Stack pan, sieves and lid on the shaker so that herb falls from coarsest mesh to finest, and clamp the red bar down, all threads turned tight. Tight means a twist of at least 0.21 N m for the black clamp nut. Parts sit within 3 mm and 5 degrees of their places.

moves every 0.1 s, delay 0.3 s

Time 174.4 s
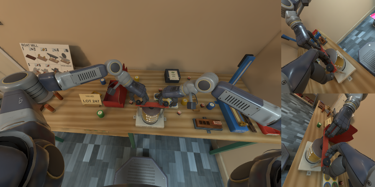C552 R538625328500600500409500541034t515522624i524571626m506571625r490541565l478540558e622575269 L499625331500600499403500525033t515477624i523429626m506429625r490459565l478460558e406567307

R500499499500502500500t500504500i500494500m500495500 L500500500500501500500t500496500i500506499m500505500
Rt500504500i500494500m500495500 Lt500501500i500501500m500505500
R500500499500501500500t500501499i499498499m500499499 L499499499501502500500t500499500m500501500
R500500499500502500500t501513496i498493497m500494497r500500498l500500499 Lt501487497i499506498m500505498r500500498l500499499
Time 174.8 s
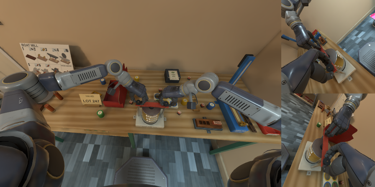C552 R538625328500600500409500542024t515526624i524565626m506566626r490540566l479539559e622575269 L499625331500600499403500526025t515474624i523434626m506434625r490460566l479461560e406567307

R500500499500503500500t502525491i498488495m499488494r500500497l501500497 L499500499500503500500t502475492i499512496m500510495r500500497l501500497
R500499499500505500500t503531488i498484494m499484493r500500497 L500500499500505500500t502478493l501500497
R500499499501509500500r500500497l501501497e502495498 L500499499500509500500t501478493i498513496m499512495r500500497l501500497
R500499499501514500500r500500497 L500499499500514500500t501477492i498513496r500500497l501500497
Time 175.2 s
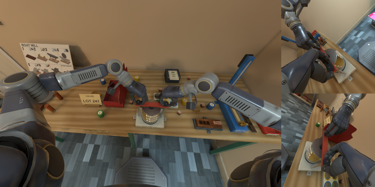C552 R538625328500600500410500545021t515528624i524563625m507565625r490540565l478539559e622575269 L499625331500600500404500528022t515472624i524435626m506436625r490460565l479461559e406568307

R500499499500521500500t505530488r500500497l500500498 L500499499500521500500t501474490i498515495m499513494
R500499500500526500500m499484493r500500497l500500498 L500499499500526500500t501471488i498517494m500514494r500500497l500500498e523501514
R501499500500529500500 L500499498500529500500t500470488i497518494l500500498
R501499500500530500500t510529489i496486495r500501497l500501498 L499499497500530501500r500499497l500500498
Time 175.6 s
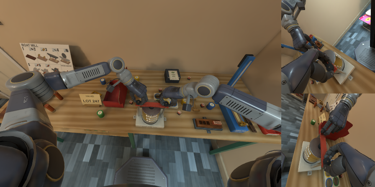C552 R538625327500600500419500559019t512529623i525561625m506565625r490540561l479540555e623573268 L499625332500600500410500544020t517471624i524435625m506437625r490460561l479461555e409569309

R501499501500530499500 L499499497500530501500t498471488i497519493m500510495l500499498e529497514
R502499501500531499500t516528489m500483492l500501498 L498499497500530501500
R503499501500531499500t519529489m500482492r500501499 L497499497500530501500t494471488m500507496r500499498l500499499e528493511
R501499499500528499500t519529489i496485494m499484493l500501499 L497499496500528501500
